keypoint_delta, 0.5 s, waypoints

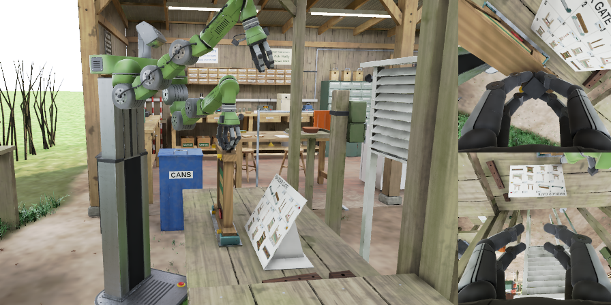R 137 -76 1421, 36 93 7, -13 -2 99, 31, tips 18 -24 147, 18 23 147, -18 24 146, -18 -24 147. L 0 251 1536, 0 100 0, 72 0 -70, 4, tips 19 10 145, 18 -11 145, -18 -9 146, -18 12 145. Base. Camera 1364, 0 18 98, 100 -1 0

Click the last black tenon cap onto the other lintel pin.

R499500501501500496499500505t500500500i500500500m500499500r500500500 L500519501497500502504500496t498469480i502546463m503546461r503454462 B500500500
